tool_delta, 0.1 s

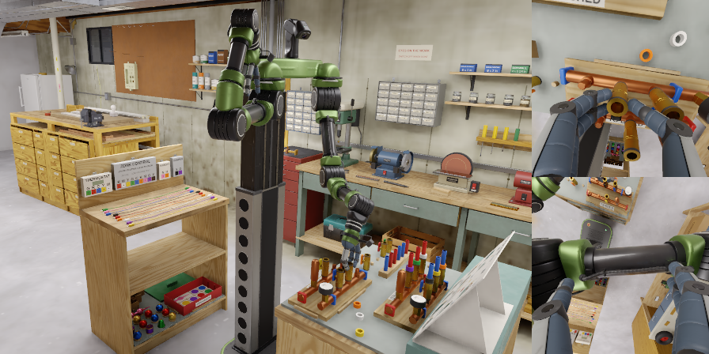R -49 90 1455, 0 100 0, -30 0 -96, 126, tips 0 -75 146, 12 74 147, -12 74 147. L 340 730 1402, 4 100 5, -61 7 -79, 22, tips 0 19 143, 12 -20 146, -12 -20 147. Base. Camera 1733, 1 27 96, 100 -3 0

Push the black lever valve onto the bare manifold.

R500500500500500500500 L500494473500500500509t500507501i500495500m500494500 B500500500
